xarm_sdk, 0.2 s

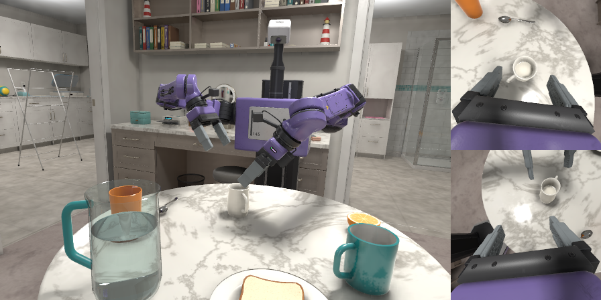R 551 -76 171, 9 57 -82, 99 -16 0, 94. L 660 70 116, -3 -62 -79, -100 5 0, 94. Camera 1338 255 329, -91 -35 -21, -36 93 3
right.set_servo_cartesian([551.4, -75.7, 170.9, -179.9, -35.1, 80.8])
right.set_gripper_position(849)
left.set_servo_cartesian([660.0, 70.3, 116.3, 180.0, -38.1, -93.0])
left.set_gripper_position(850)

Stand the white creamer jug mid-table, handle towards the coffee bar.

right.set_servo_cartesian([551.4, -75.4, 170.9, -179.8, -35.0, 80.7])
left.set_servo_cartesian([660.7, 66.7, 113.1, 180.1, -38.1, -93.0])
